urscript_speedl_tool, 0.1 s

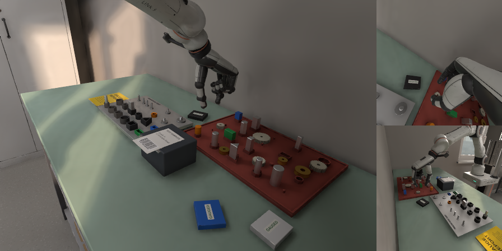R 91 295 754, 1 100 2, 80 -2 60, 25, tips 22 34 176, 22 99 178, 9 62 106, -14 57 94, -30 55 85. Base. Camera 394, 2 46 89, 100 -3 0

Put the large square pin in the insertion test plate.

speedl(in_tool([-0.182, 0.153, 0.002, 0.00, 0.00, 0.00]), a=5)
rq_move(208)
set_thumb([0.000, 0.000, 0.000])
set_index([0.000, 0.000, 0.000])
set_middle([0.000, 0.000, 0.000])
set_ring([0.000, 0.000, 0.000])
set_little([0.000, 0.000, 0.000])
set_base([0.000, 0.000, 0.00])
